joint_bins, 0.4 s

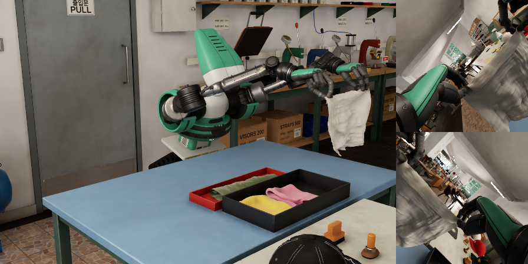R joints 130 27 -84 68 56 -49 33, 798 -99 305, 63 0 -78, 75 27 61, 0, tips 16 43 122, 23 56 124, 6 56 124, -10 43 56, -22 42 51. L joints 137 31 -97 67 69 -40 30, 801 126 307, 64 -2 -77, -73 31 -61, 0, tips 16 -43 122, 23 -57 124, 6 -56 124, -10 -43 56, -22 -42 51. Torso joints 99. Base. Camera 1668 -1438 555, -73 64 -23, 66 75 -1

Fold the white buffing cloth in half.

122 120 128 112 118 144 127 0 128 128 128 128 128 128 128 128 128 128 128 128 128 128 128 120 120 129 111 120 143 127 0 128 128 128 128 128 128 128 128 128 128 128 128 128 128 128 128 128 128 128
